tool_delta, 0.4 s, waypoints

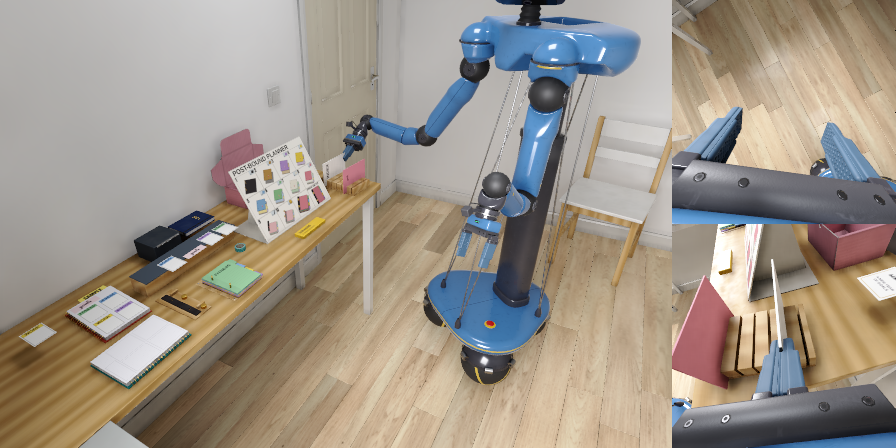R 9 817 1992, -53 53 -66, -78 1 63, 2. L 372 777 1089, -30 89 -35, -37 23 90, 94. Base. Camera 919, -2 51 86, 100 4 0

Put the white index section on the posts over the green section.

R597487454500495486498 L500500500 B500500500
